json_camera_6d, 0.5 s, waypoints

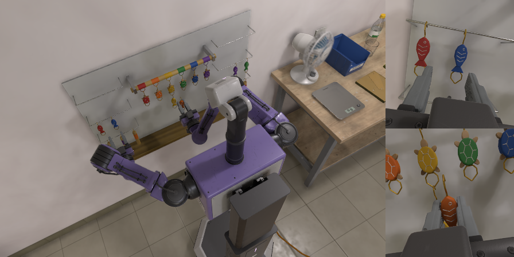R -61 -135 1503, -45 -83 32, 89 -41 20, 23. L -394 43 1455, -46 -83 32, 89 -41 20, 52. Base. Camera 1445, -9 -58 -81
{"right": {"position": [-0.061, -0.135, 1.503], "rotation": [0.036, -0.380, -0.924, 0.890, -0.408, 0.202], "gripper": 0.023}, "left": {"position": [-0.394, 0.043, 1.455], "rotation": [0.035, -0.380, -0.924, 0.889, -0.411, 0.202], "gripper": 0.052}, "base": [0.000, 0.000, 0.000]}

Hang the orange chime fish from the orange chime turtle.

{"right": {"position": [-0.093, -0.119, 1.497], "rotation": [0.036, -0.379, -0.925, 0.888, -0.412, 0.204], "gripper": 0.018}, "left": {"position": [-0.442, 0.067, 1.446], "rotation": [0.036, -0.381, -0.924, 0.887, -0.413, 0.205], "gripper": 0.052}, "base": [0.000, 0.000, 0.000]}
